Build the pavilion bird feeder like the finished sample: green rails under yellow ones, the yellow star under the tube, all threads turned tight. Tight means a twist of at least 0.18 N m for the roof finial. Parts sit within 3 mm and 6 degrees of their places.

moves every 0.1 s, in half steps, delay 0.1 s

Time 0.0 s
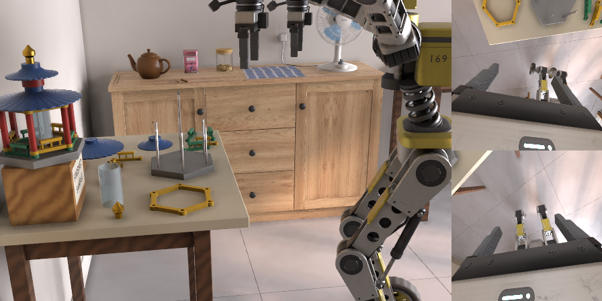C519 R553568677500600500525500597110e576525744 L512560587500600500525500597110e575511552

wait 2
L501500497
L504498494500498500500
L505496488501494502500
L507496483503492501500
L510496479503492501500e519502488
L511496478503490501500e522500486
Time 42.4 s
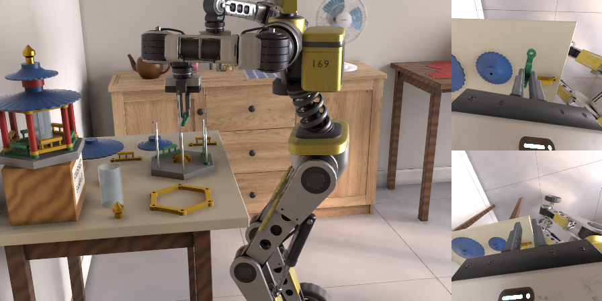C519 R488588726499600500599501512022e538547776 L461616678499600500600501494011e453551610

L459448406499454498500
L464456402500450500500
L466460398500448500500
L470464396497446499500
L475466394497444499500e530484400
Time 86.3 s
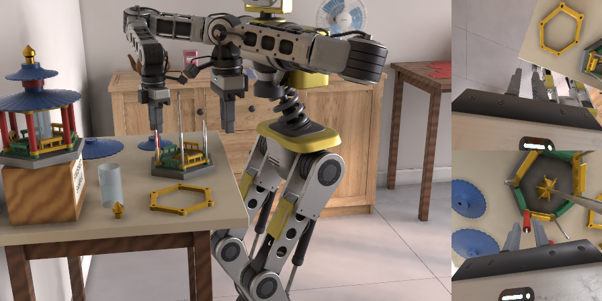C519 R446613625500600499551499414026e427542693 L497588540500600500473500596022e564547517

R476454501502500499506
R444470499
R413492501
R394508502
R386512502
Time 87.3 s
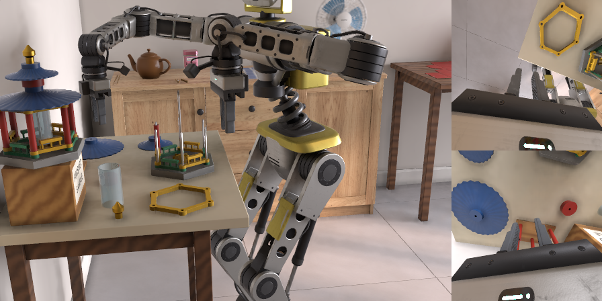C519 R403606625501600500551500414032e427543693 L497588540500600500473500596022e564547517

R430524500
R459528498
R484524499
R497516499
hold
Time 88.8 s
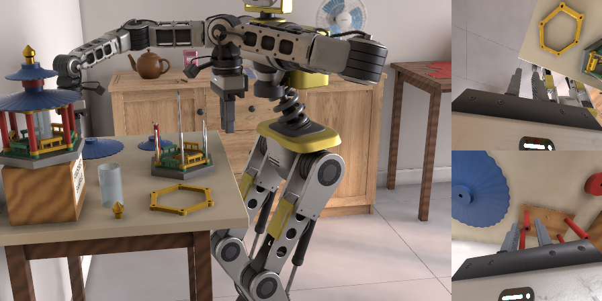C519 R387620626500600500551500414032e426552685 L497588540500600500473500596022e564547517

hold
hold
R500498500
R500486500
R502472499
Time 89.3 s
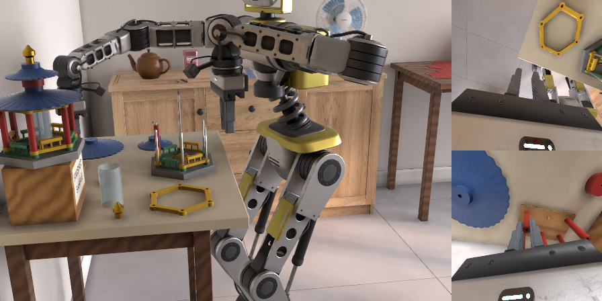C519 R387620626500600500551500414013e426553685 L497588540500600500473500596022e564547517

R507454501
R520442503e502460517
R551444508
R585456513
R603468517
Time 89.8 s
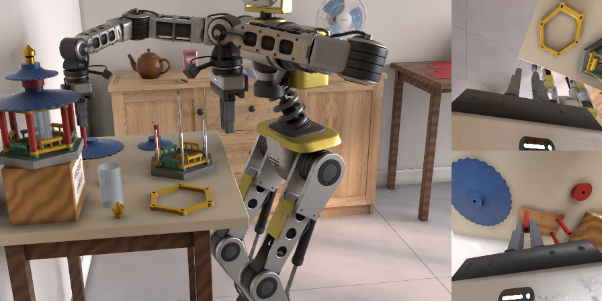C519 R395607627500600500551500414013e426545690 L497588540500600500473500596022e564547517

R610474518
R614476516
R614472516
R612466517
R609460516
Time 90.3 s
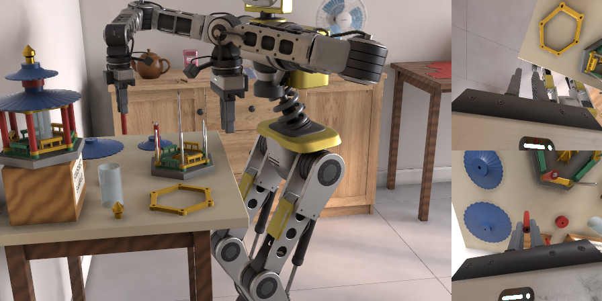C519 R425599631499600500551500414013e429539702 L498588540500600500473500596022e564547517

R607454515e511464508
R604450515
R597448514
R587452512
R570472509
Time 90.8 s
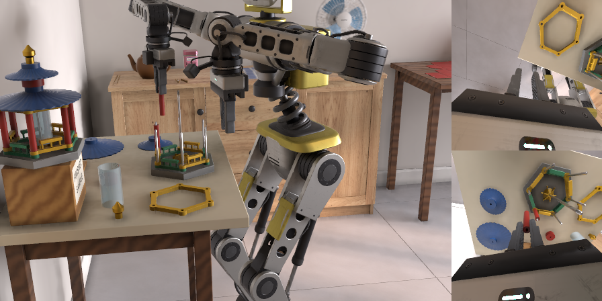C519 R452587636499600500551500414013e431530705 L498588540500600500473500596022e564547517

R551496508
R529512503
R509518500
R502514499
hold
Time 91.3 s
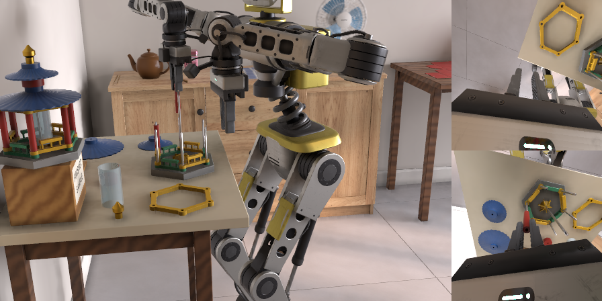C519 R461587637500600500551500414013e432527703 L498588540500600500473500596022e564547517

hold
hold
R499502498
R499508498
R502512499
R502512499
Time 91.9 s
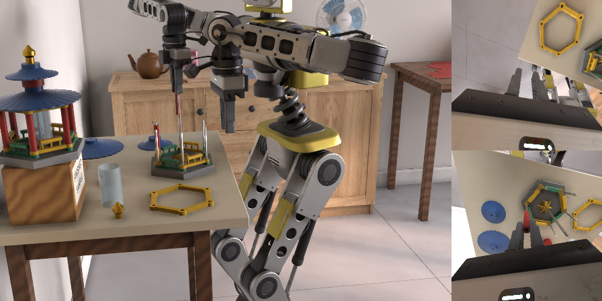C519 R461588637500600500551500414013e432528702 L498588540500600500473500596022e564547517

R500510500
R500510500
R500512500
R500512500
hold
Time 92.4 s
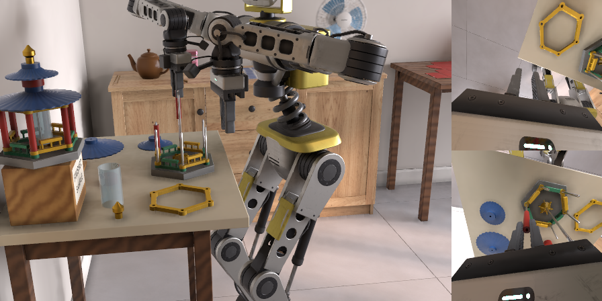C519 R462591637500600500551500414013e431529702 L498588540500600500473500596022e564547517

hold
hold
R500512500
R500528500e498504496
R500550500
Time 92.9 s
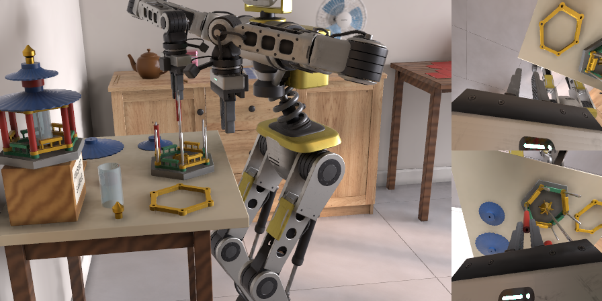C519 R462594637500600500551500414013e431530701 L498588540500600500473500596022e564547517

R500568500
R500572500
R498564501
R500544500
R499528498
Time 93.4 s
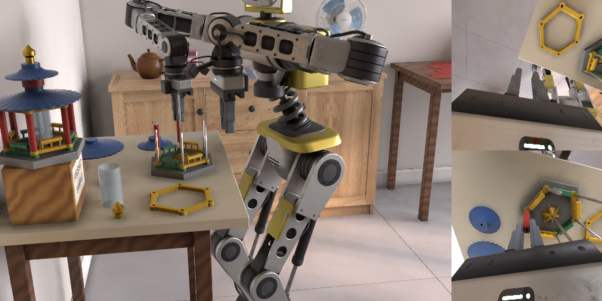C519 R461611637500600500551500414013e428538698 L497588540500600500473500596022e564547517

R499514498
R500506500500500500513
hold
hold
hold
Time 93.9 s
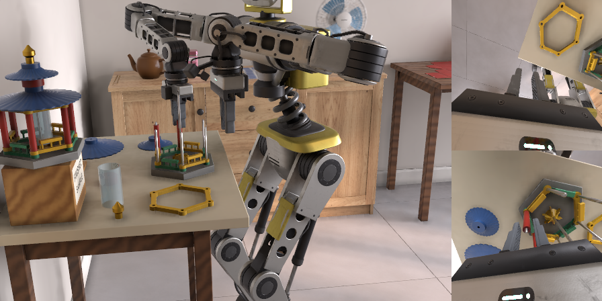C519 R462613637500600500551500414026e428540698 L498588540500600500473500596022e564547517

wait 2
R500486500
R497468499
R486452498501498502500
R469448496500494500500
R435462491500486500500
